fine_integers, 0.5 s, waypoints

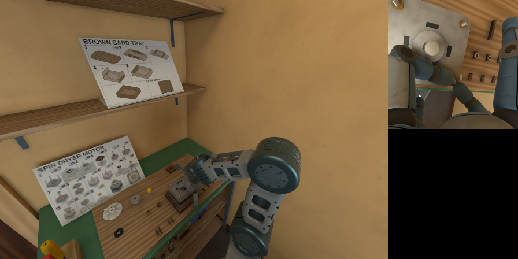R 478 -44 99, 40 -8 -92, -18 -98 0, 6, tips 0 -13 128, 102 0 154, 0 12 127, -98 0 156. Base. Camera 24 129 730, 80 -33 -50, -38 -93 0
47789,-4375,9869,30223,-2728,6360,650,0,-1312,12769,10213,0,15421,0,1238,12730,-9790,0,15579,0,0,0

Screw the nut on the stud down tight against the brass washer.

47815,-3477,10084,29418,14117,6134,1247,0,-1555,12774,12090,0,14087,0,1515,12737,-11818,0,14370,8,5,5
